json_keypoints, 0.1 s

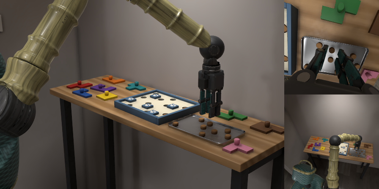R 708 -511 64, 0 -1 -100, -20 -98 1, 32. Base. Camera -530 -1276 597, 71 63 -31, 66 -75 -1
{"arm": {"points": [708.0, -510.6, 184.3, 713.7, -486.1, 64.2, 703.1, -536.7, 64.5]}, "base": [0.0, 0.0, 0.000]}

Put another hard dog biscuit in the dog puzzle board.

{"arm": {"points": [708.2, -510.9, 157.9, 713.8, -486.4, 37.8, 703.2, -537.0, 38.1]}, "base": [-0.1, 0.0, 0.000]}
